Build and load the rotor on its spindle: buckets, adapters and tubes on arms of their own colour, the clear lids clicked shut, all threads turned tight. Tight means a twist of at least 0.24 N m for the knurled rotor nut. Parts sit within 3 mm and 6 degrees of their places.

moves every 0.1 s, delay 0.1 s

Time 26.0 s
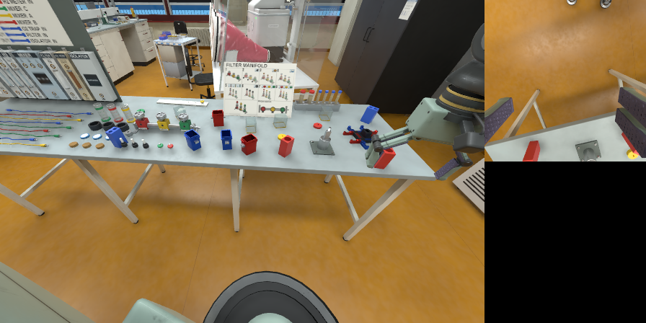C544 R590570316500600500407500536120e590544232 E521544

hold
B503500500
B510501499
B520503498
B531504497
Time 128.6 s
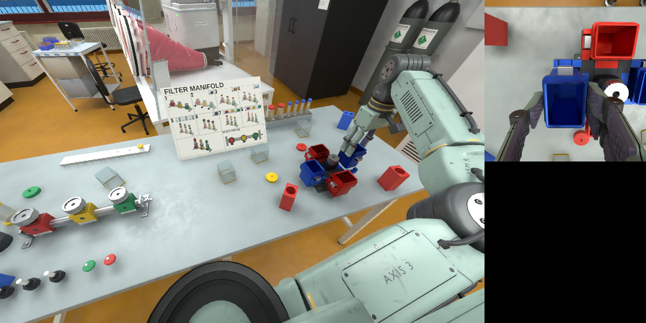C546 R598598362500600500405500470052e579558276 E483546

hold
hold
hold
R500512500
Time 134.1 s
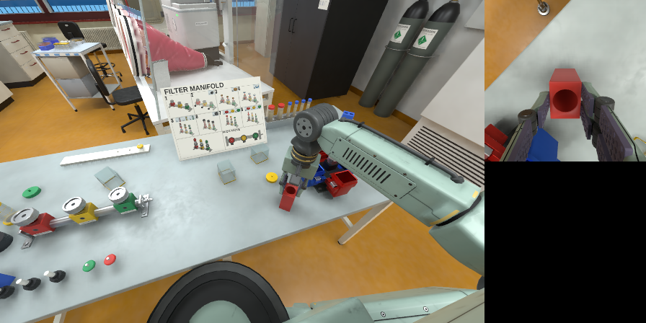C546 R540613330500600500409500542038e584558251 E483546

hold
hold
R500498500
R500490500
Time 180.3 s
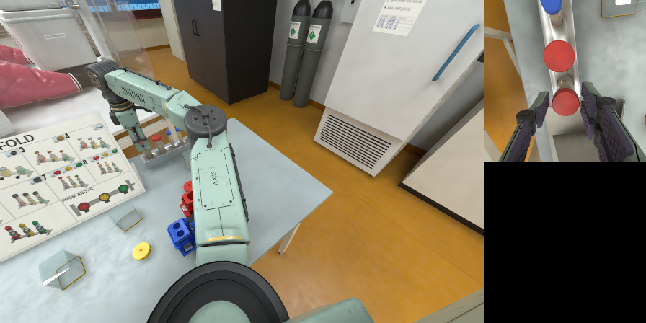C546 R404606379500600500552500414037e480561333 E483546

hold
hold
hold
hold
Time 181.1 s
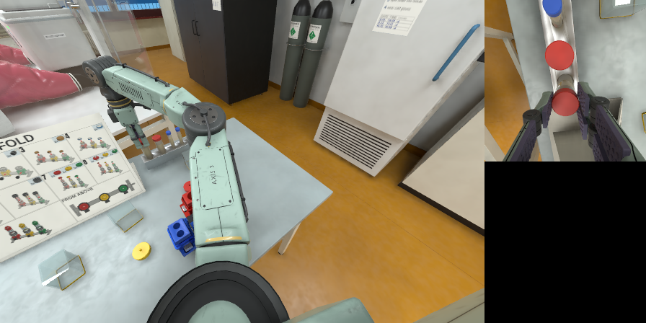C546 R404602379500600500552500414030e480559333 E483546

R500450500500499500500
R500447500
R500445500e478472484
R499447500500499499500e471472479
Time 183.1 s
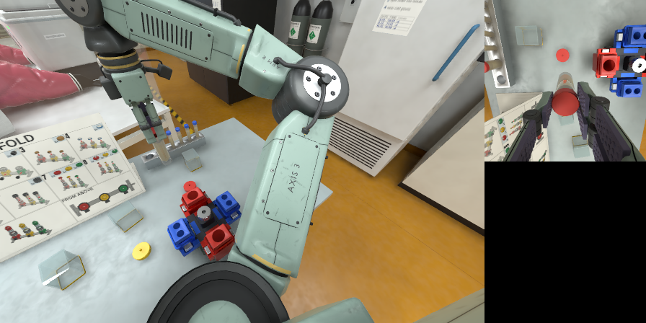C546 R447565337500600501558501419030e528533318 E483546

R537514464499499500500e541511482
R536516465e539514482
R528516472e530514486
R518515482e519511491
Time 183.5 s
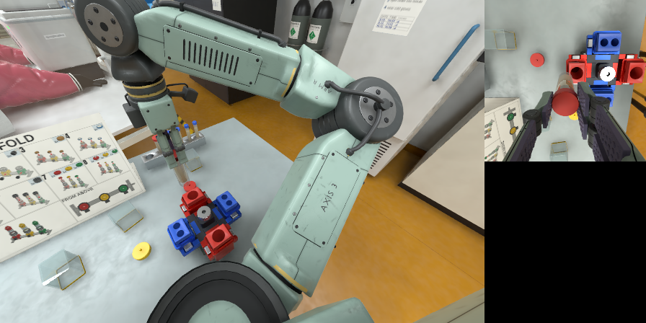C546 R462571322500600501559501419030e545537311 E483546

R508510491
hold
hold
R500500500
hold
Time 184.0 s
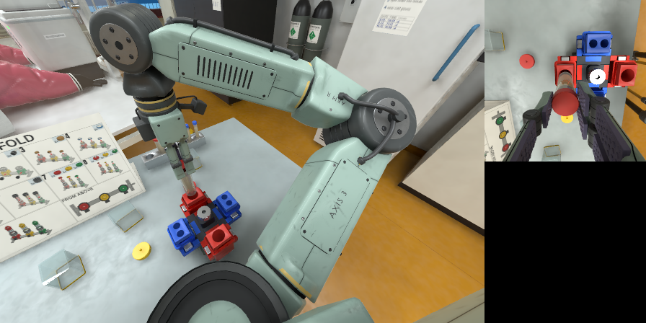C546 R465574319500600500559500419030e550540308 E483546

hold
R501505500
R501511501
R500513501
R500512500
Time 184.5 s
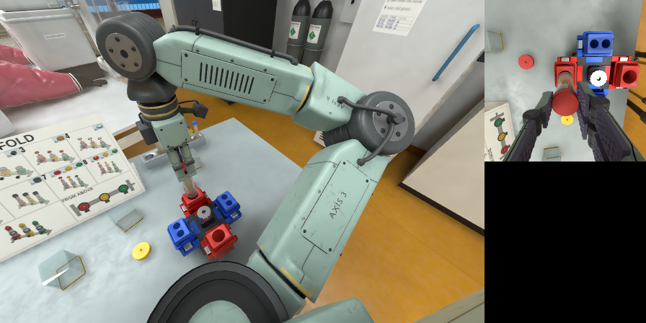C546 R465577319500600500559500419030e551542308 E483546

R500515499
R500520500e505509501
R500525500e505510501
R500529500e506511501
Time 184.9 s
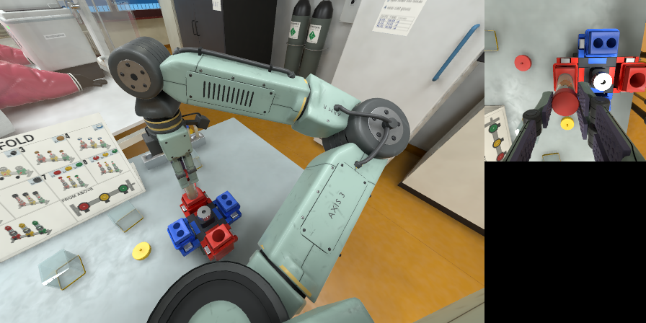C546 R465584319500600500559500419030e552545309 E483546

R500530500500499501500e505514502
R500528499e505514502
R500521499500500500500
R500513500
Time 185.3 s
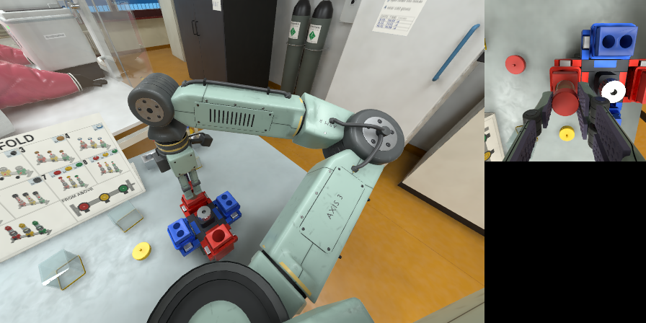C546 R465597319500600500560500420030e554550310 E483546

R500506500
hold
hold
R500501500500500500516
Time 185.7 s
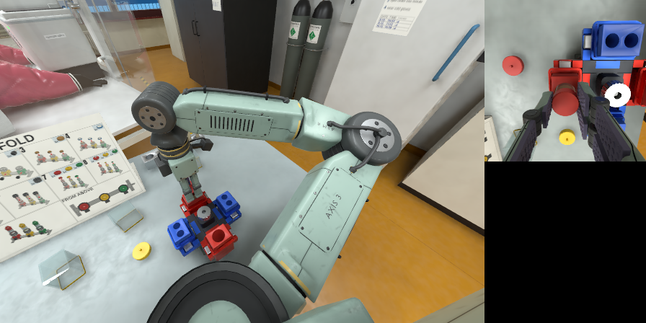C546 R465599319500600500559500420030e554552311 E483546

hold
hold
hold
hold
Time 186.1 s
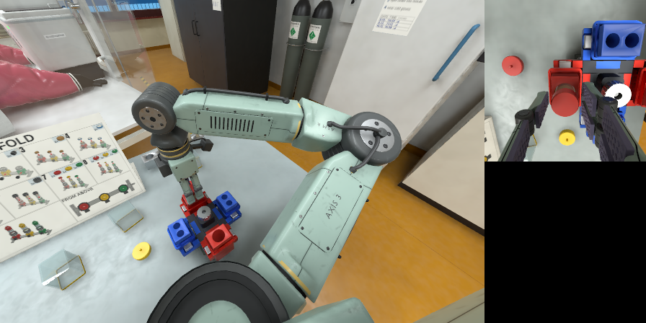C546 R465599319500600500560500420047e554552311 E483546

hold
R500493500500500500487
R500480500
R495473510500501500500
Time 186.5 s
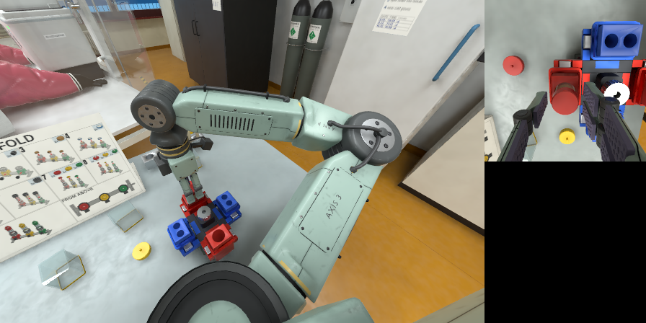C546 R465597319500600500559500420044e554551310 E483546

R486476527500502500500e482486509
R478485541499503500500e474488516
R474494548500504500500e469493520
R473501550500505500500e467497521
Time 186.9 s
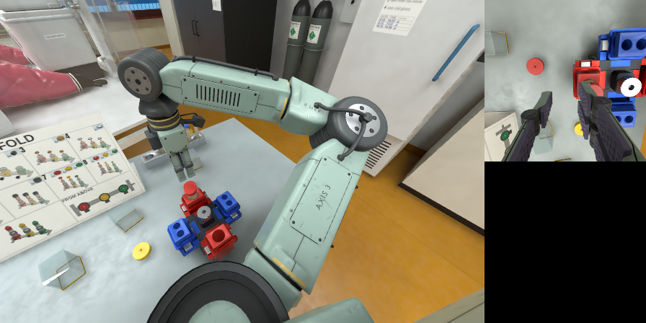C546 R459588331500600499557499418034e547547314 E483546

R473504551501505500500e467500520
R473505550501506500500e466500518
R473505551501506500500e464503518
R473506551501506500500e462504517
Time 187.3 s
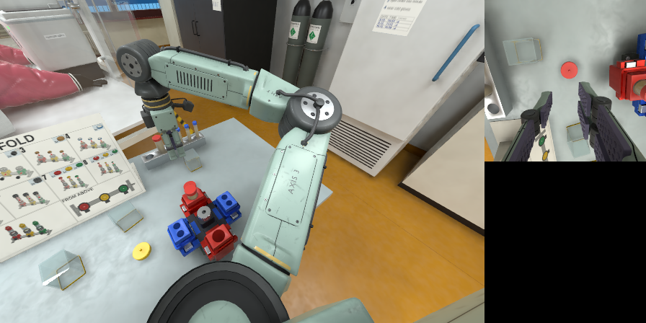C546 R447590352500600499550499413034e533546323 E483546

R473506550502506500500e461505515
R473506551502506500500e457506514
R473505550501506501500e455507512
R473506550501505501500e450507510
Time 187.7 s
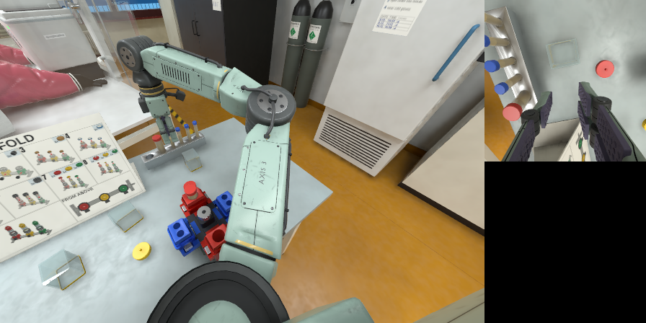C546 R437591371500600499543499410034e515548330 E483546

R473508550502504500500e445509507
R477511543502503500500e450510504
R483514532502502500500
R491512519
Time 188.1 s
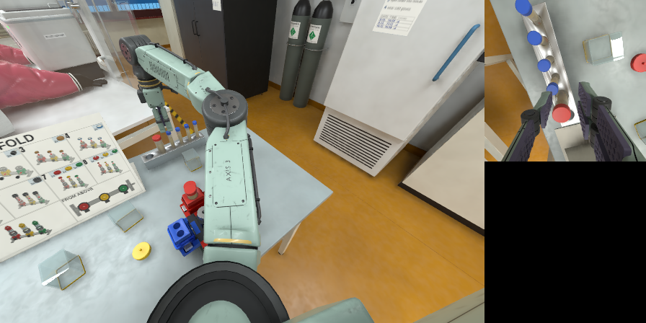C546 R426595392500600498537498407034e492552333 E483546

R496507508
hold
hold
hold
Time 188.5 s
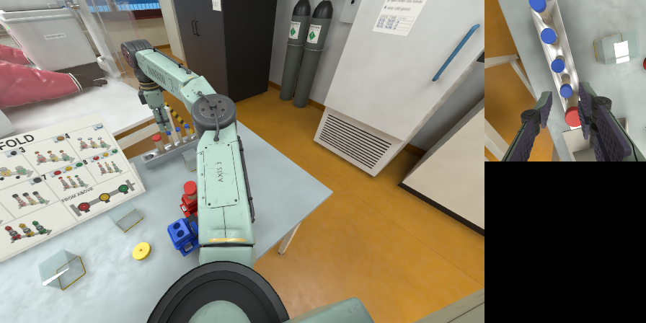C546 R424597395500600500537500407034e486554333 E483546

R500510500
R501519499
R501522499
R500517500500501500500
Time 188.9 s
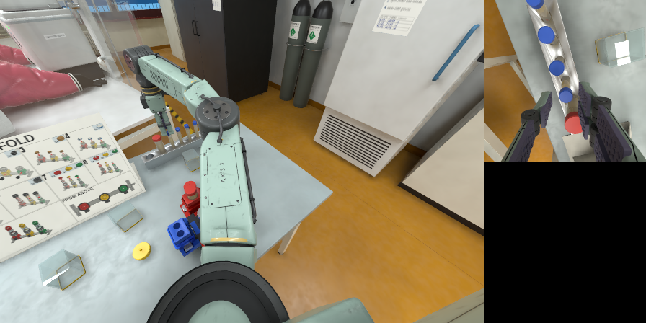C546 R424602395500600500537500407034e488556333 E483546

R500509500
hold
hold
hold
R500500500500500500466
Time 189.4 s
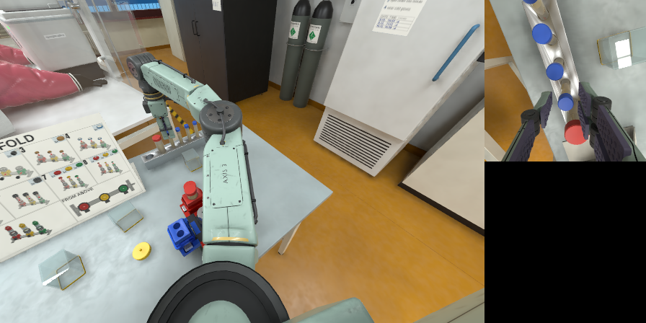C546 R424606395500600500536500407034e489558334 E483546

hold
hold
hold
hold
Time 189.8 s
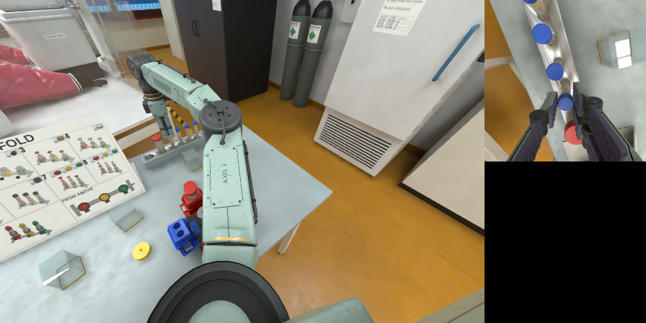C546 R424606395500600500536500407019e489558334 E483546

hold
hold
hold
R500494500
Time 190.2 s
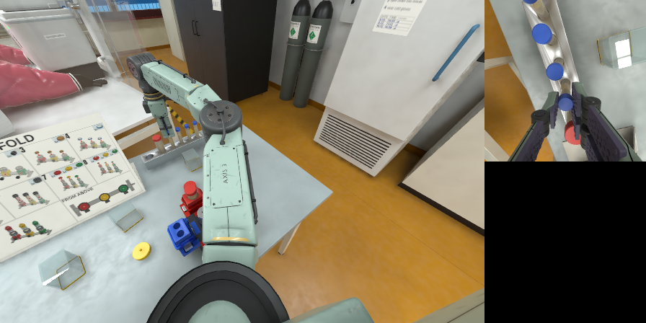C546 R424606395500600500536500407016e489558334 E483546

R500484500
R500470499e492485496
R500457500e486477492
R501448499e482474490
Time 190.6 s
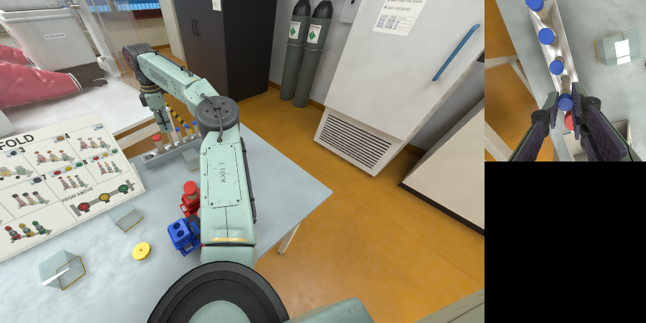C546 R424597395500600500536500407016e488555333 E483546

R502445497e481475489
R509452488e502477492
R521464474e536479496
R532479464e560484497
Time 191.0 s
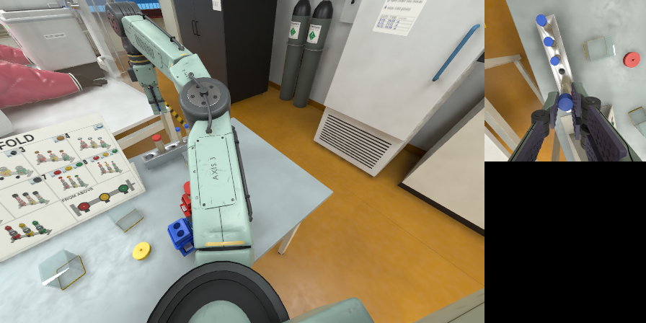C546 R427575392500600501536501407016e484545329 E483546

R536489458e566488494
R536495456e562493490
R537498455e558495487
R537499455e554496484
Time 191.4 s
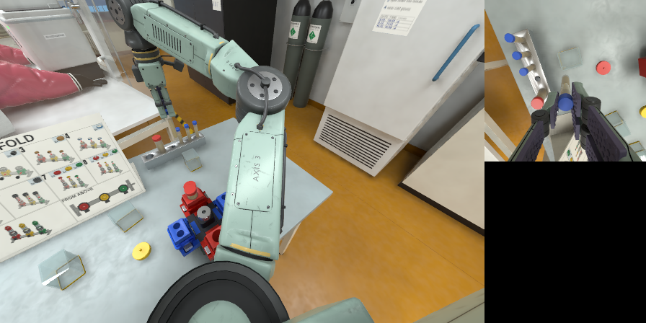C546 R439571377500600502536502407016e510539327 E483546

R537500455e551497481
R537500455e549498478
R537500455e545500477
R536499456e543502475
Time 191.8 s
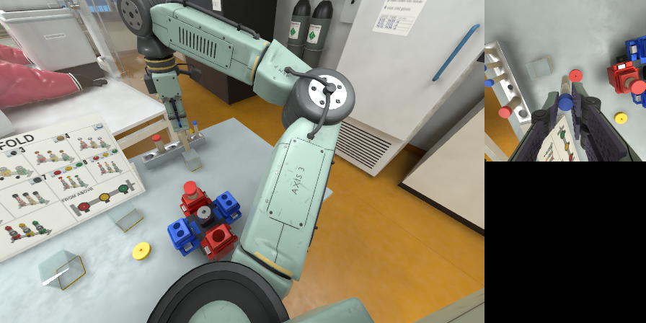C546 R455571358500600501536501407016e532537319 E483546

R537500455e542504473
R537500455e541505471
R538500455e540506469
R537501456e537509468
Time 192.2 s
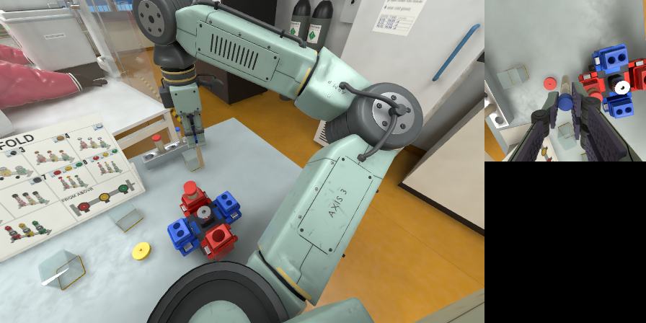C546 R472570337500600501536501407016e550538307 E483546

R536502456e535512467
R531505462e529513471
R523509471e523512477
R513510483
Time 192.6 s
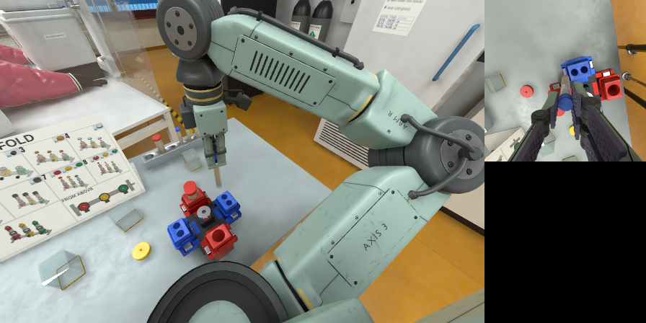C546 R486571321500600501536501407016e565543294 E483546

R506506493
R502502498500500500500
hold
hold
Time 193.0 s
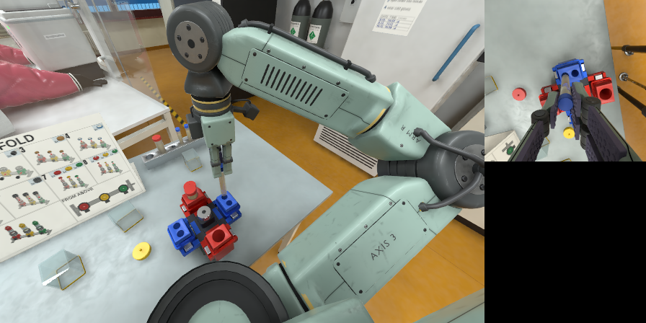C546 R488573318500600500536500407016e568545290 E483546

R500506500
R500511501
R500512501e503502497
R500511500e503496492
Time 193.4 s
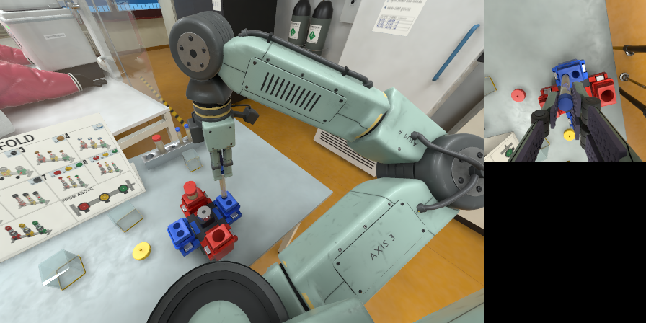C546 R488576318500600500536500407016e569547291 E483546

R500516499e504494488
R500521500e504500492
R500526501e505508497
R500528500e505513501
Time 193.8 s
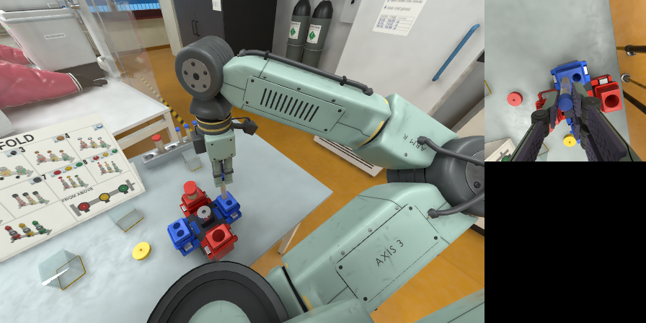C546 R488582318500600500536500407016e570545287 E483546

R500529500e505513501
R500527500e505512500
R500521500e504510500
R501514500e503507500
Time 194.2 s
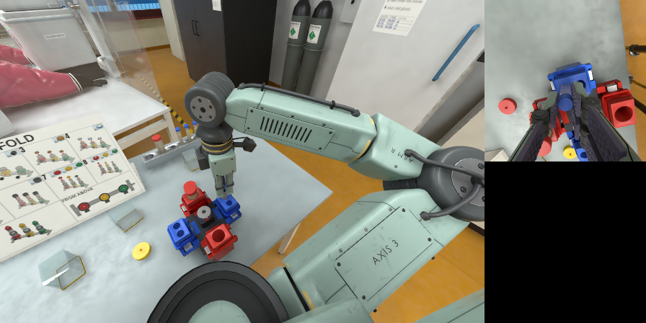C546 R488596318500600500536500407016e572550288 E483546

R500507500e502503500
hold
hold
R500502500500499500514
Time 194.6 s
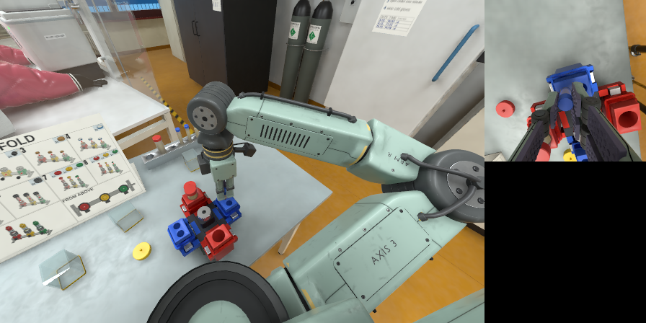C546 R488598318500600500536500407016e573552288 E483546

hold
hold
hold
R500497500500500500504
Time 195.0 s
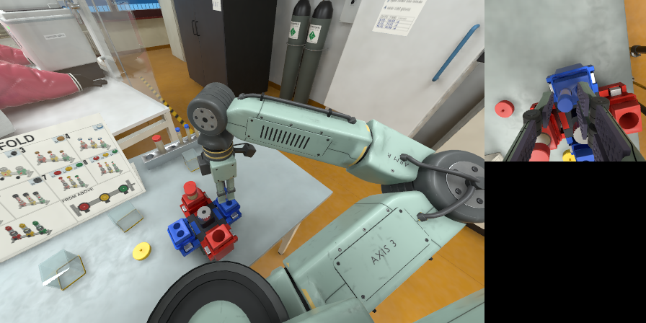C546 R488599318500600500537500407030e573553288 E483546

R500488500
R499478502500501500500
R491474514500502500500e488483510
R481478527499503500500e479479521
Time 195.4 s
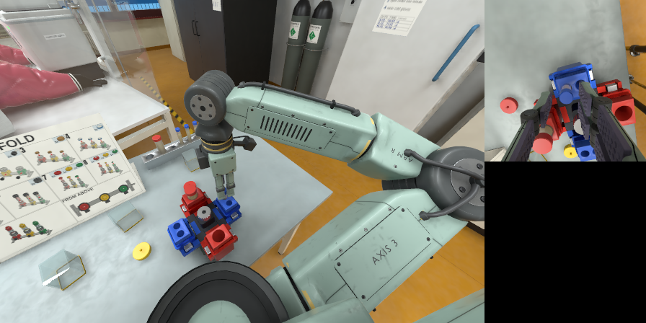C546 R488593319500600500536501407034e572551288 E483546

R474487538500505500500e472482530
R472496542500507500500e470488532
R471501544500508500500e468490532
R470503544501508500500e467493531
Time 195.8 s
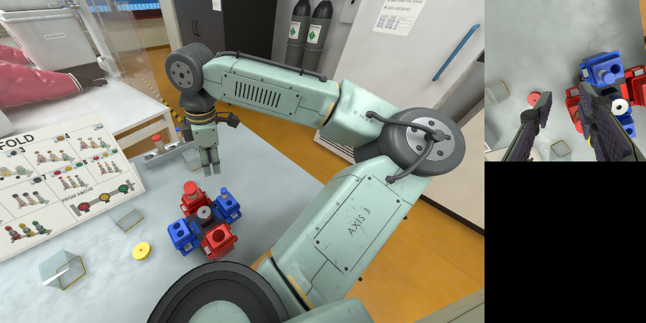C546 R477587335500600499528499404034e561543299 E483546

R470504544501508500500e467495529
R470505545501509501500e466497528
R471505544501510500500e465499526
R471505544501510500500e463501525
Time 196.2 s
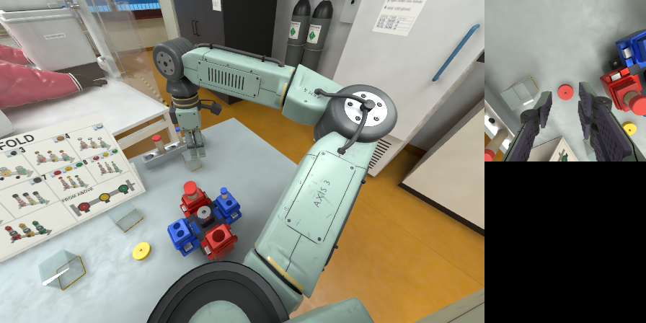C546 R465589353500600499516499401034e546541312 E483546

R470505544501510500500e461503524
R470505544501510500500e460505522
R470505545502509500500e458507521
R471505544502509500500e456508519
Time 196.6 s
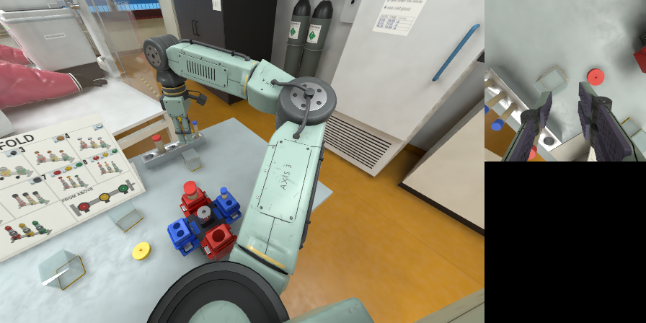C546 R452591372500600499502499400034e529542322 E483546

R471505543501508500500e453509517
R471506544501508500500e450511514
R471508544501507500500e445513512
R473510541501506500500e442515509
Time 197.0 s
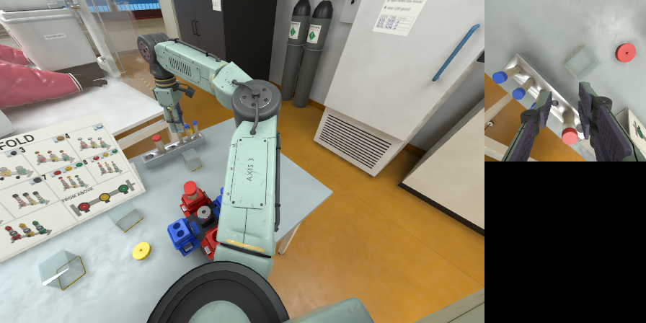C546 R440592390500600499490499401034e508546330 E483546

R479512532502504500500
R486513521502502500500
R494509511
hold
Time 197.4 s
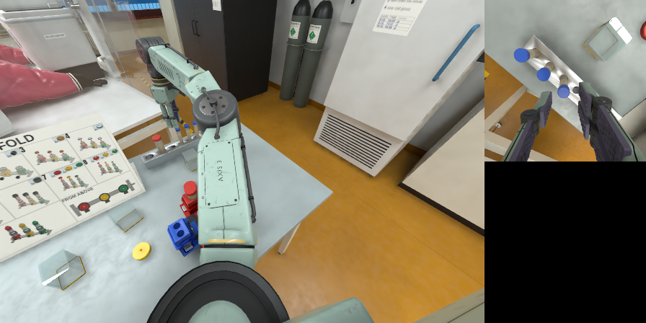C546 R432597401500600499485499401034e488552332 E483546

hold
hold
R500510500
R500519499
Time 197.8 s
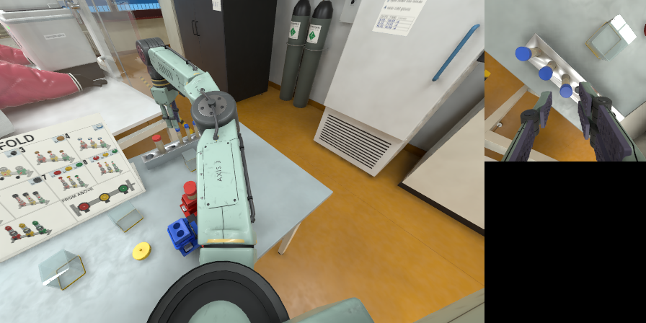C546 R432597402500600500485500401034e487552332 E483546

R501522499
R500517499
R500509500
hold
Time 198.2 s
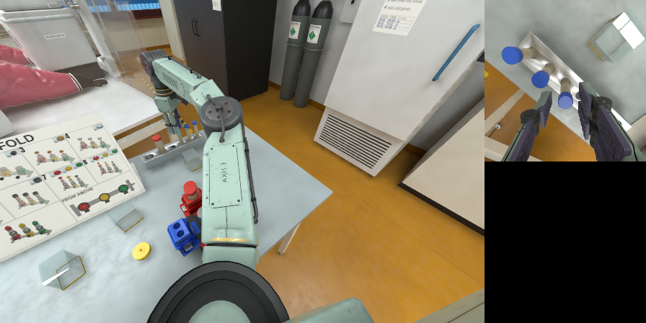C546 R432605401500600500485500401034e490556334 E483546

hold
hold
R500501500500500500466
hold
R500500500
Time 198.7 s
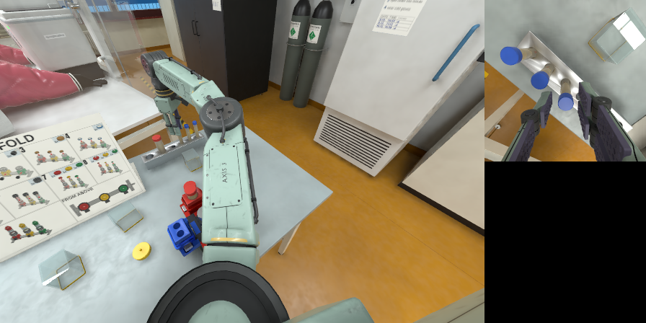C546 R432606402500600500485500401032e491556334 E483546

hold
hold
hold
hold
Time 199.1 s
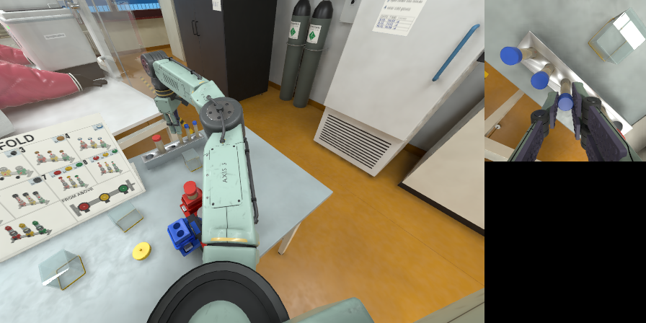C546 R432606402500600500485500401017e491556334 E483546

hold
R500498500
R500490500
R500479500e494488496
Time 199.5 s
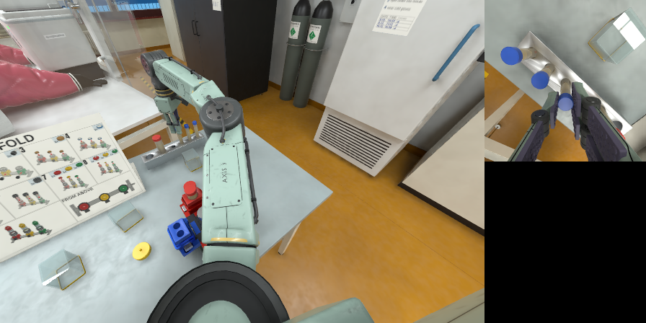C546 R432605402500600500485500401016e491556334 E483546

R500465500e489482493
R500453499500501500500e482480492
R501448498500502500500e479480491
R503447495500503500500e480478490
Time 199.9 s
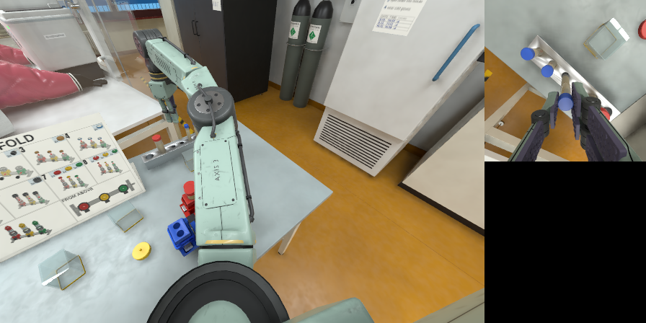C546 R432589401500600500484500401016e486550331 E483546

R511456484500504500500e512476492
R520467471500505500500e546476494
R528479461500506500500e564477493
R530487455499506500500e565481488
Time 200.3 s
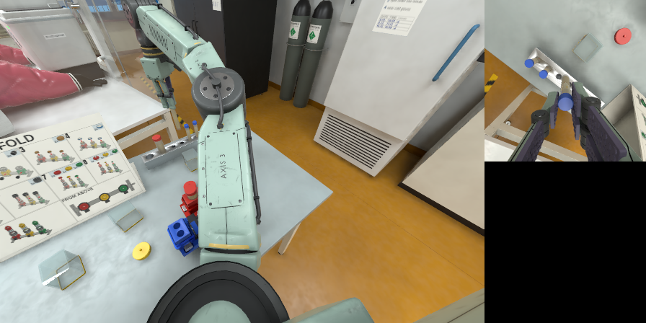C546 R438572393500600501478501402016e491540328 E483546

R531493453498507500500e560486485
R532495453498507500500e556496486
R532495453498507500500e552499484
R532495453499508500500
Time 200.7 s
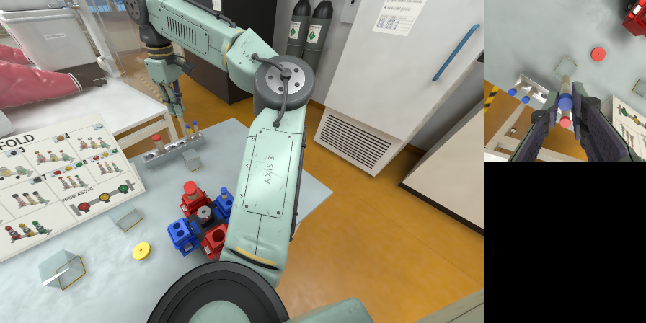C546 R451569374500600501469501405016e518534322 E483546

R532495452499508500500e545500480
R532495452498507500500e542507482
R532495454498507500500
R531495454498507500500
